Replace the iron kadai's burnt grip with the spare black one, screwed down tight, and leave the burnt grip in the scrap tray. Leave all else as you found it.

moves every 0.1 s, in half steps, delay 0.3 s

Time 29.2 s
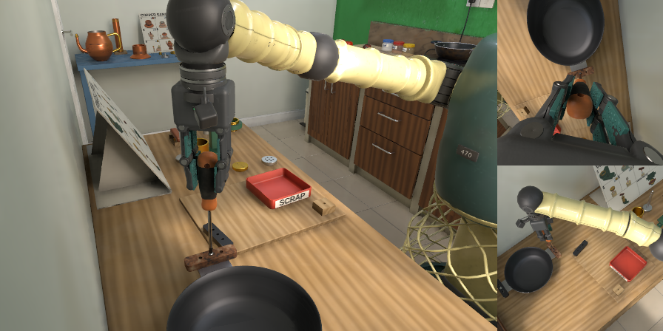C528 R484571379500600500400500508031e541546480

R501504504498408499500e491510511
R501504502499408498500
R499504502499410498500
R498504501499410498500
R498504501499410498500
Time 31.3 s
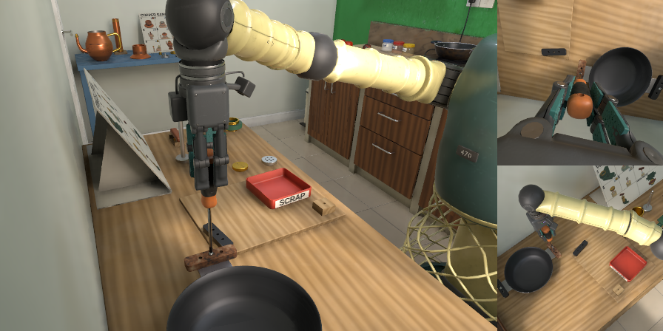C528 R484570380500600500528500404031e540546481

R499500498500594500500
R504500499499594502500
R502498499499594502500
R501498498501594502500
R499498496500596500500
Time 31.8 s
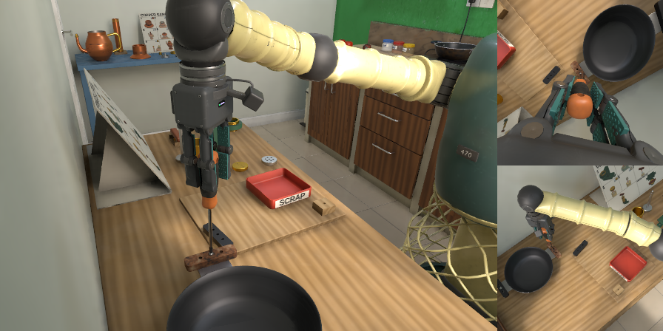C528 R484570379500600500448501415031e540547480

R499500496501594502500
R500498500499594502500
R500498500499594502500
R498498501498594501500
R498500499500594500500e502506493
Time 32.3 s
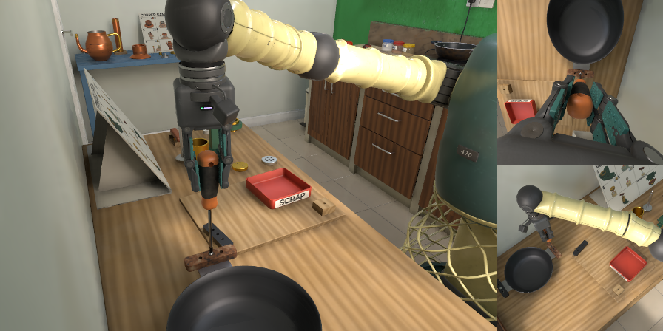C528 R484570379500600500401500486031e541546479

R498500499501596502500
R499500498501594502500
R496498499500594500500
R499498502498594501500
R498500501501596502500
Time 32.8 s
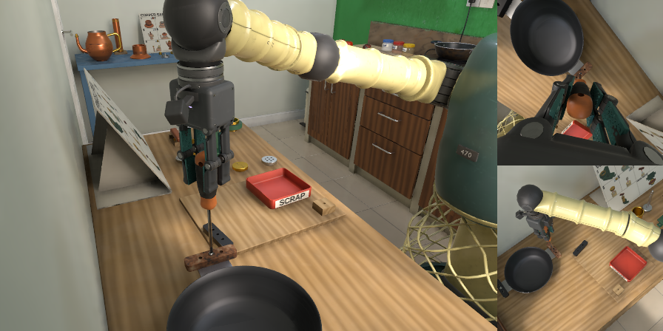C528 R484570379500600500426500568031e541546479

R499498502501594502500
R500498500501594502500
R501500502501594502500
R502500506499594502500
R499498504498594501500
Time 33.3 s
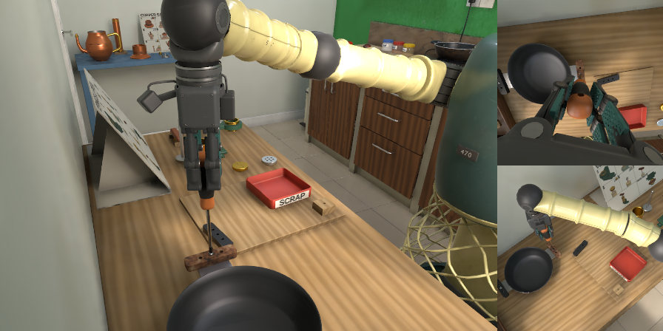C528 R483570379500600500505500600031e542545479

R499498502500596500500e501504498
R500500500500592500500
R502502499501572502500
R501500502500548500500
R502504501500520500500
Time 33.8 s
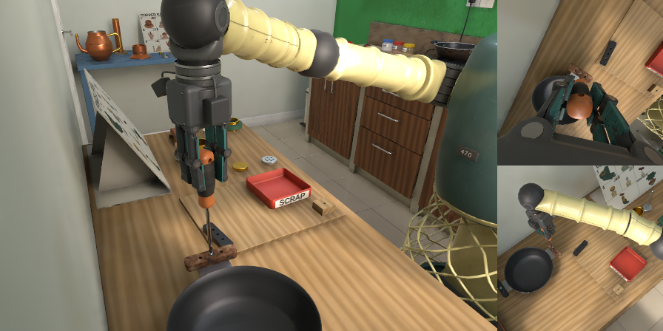C528 R483570380500600500581500559031e541545480

R502506499500498500500
R502504499500480500500
R498504501499464498500
R499504496501438498500
R503504495502416499500
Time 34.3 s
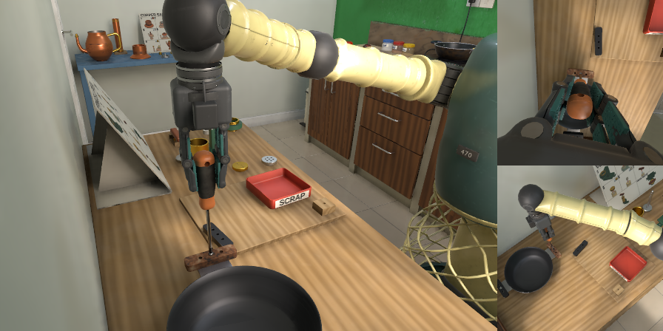C528 R483571380500600500597500525031e541545481

R503504497500406500500
R501504498499404498500
R498504499499404496500
R501504496501404498500
R501504496501404498500
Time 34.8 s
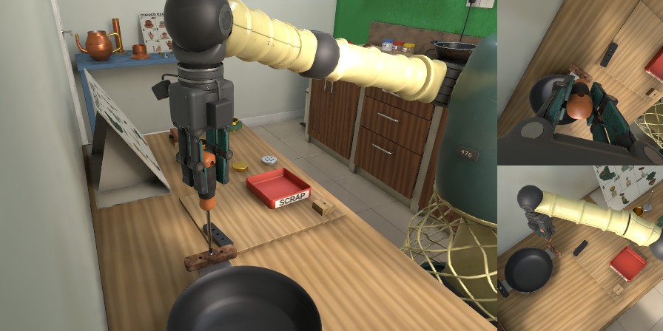C528 R483571379499600500565500576031e541545480

R501504498499404498500
R504504499499404498500e495510504
R504504499499404498500
R504504499499404498500
R500504500499404496500
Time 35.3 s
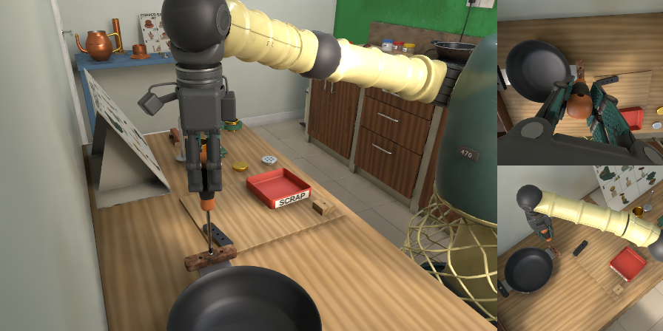C528 R483571379500600500483500599031e541545479

R500504500499404496500
R504504501499406498500
R504504499499406498500
R501504502499404496500
R501504502499404496500
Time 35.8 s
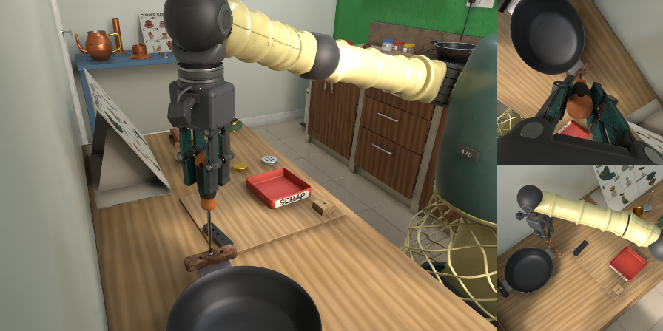C528 R484571379500600500413500550031e541546479

R502504501499404498500
R502504501499404498500
R502504499501404498500e499508498
R502504499501404498500
R498504501501404496500
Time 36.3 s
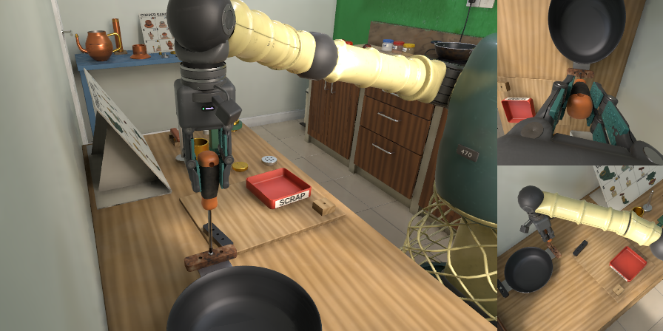C528 R484571379500600500406500466031e540546481

R499504502499404496500
R501504502499404498500
R501504502499404498500
R500504500501408498500
R499504498501426498500
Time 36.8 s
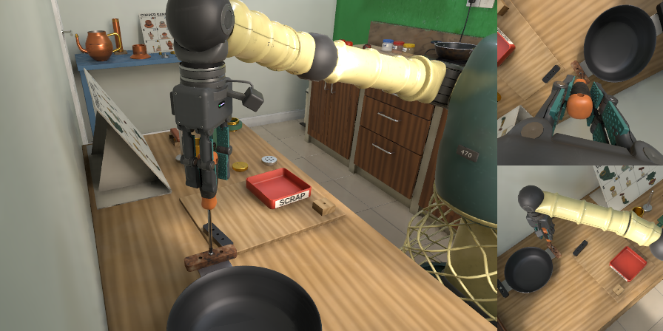C528 R484571380500600500466500406031e540547481

R499504498501450498500
R500504500499474498500
R500504500499490498500
hold
hold
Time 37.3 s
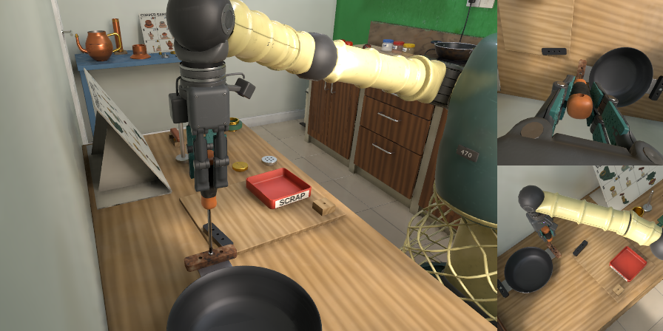C528 R484571380500600500536501407031e540546481

R500500500
R502494499500502500500
R502494499500516500500
R502496499500534500500
R499498498500560500500e501508498
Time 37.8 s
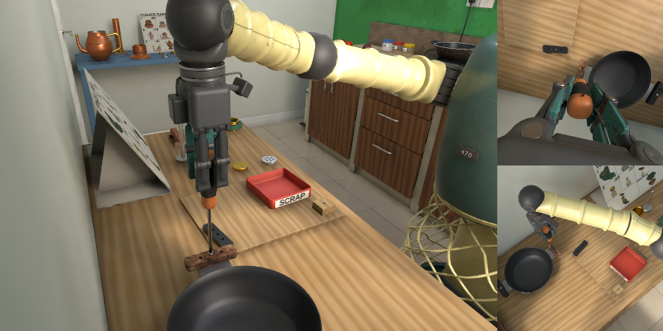C528 R484571380500600500539500408031e540546481

R501500498501582502500
R503500497501592502500
R504498499499594502500
R502498499499594502500
R498500499500594500500
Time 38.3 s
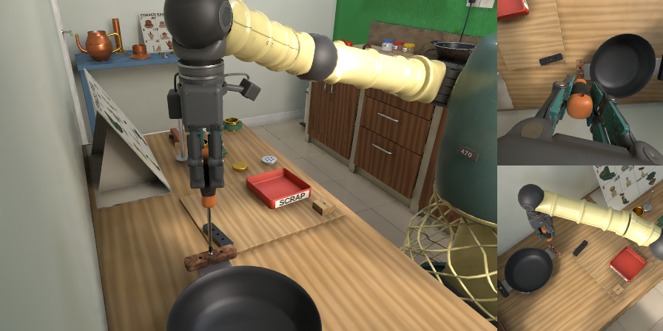C528 R484570380500600500498500400031e540547480

R499500496500594500500
R503500495501594502500
R502498501499594502500
R502498499499594502500
R497498497500596500500
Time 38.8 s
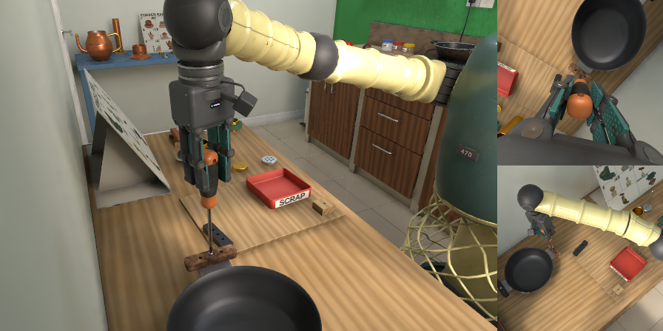C528 R484570379501600500422501438031e541546480

R497498497500596500500
R499498498501594502500
R498498501501594502500e500506500
R501500502499594502500
R498502499501594502500
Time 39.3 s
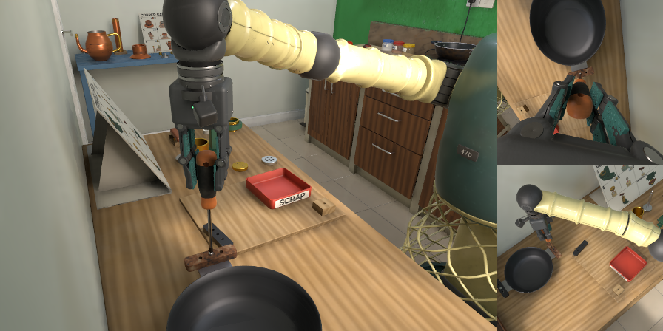C528 R484570378501600500402501522031e541545479

R498500501501594502500
R499498498501594502500
R499498502499594502500
R497498505498596501500
R497498503500596500500
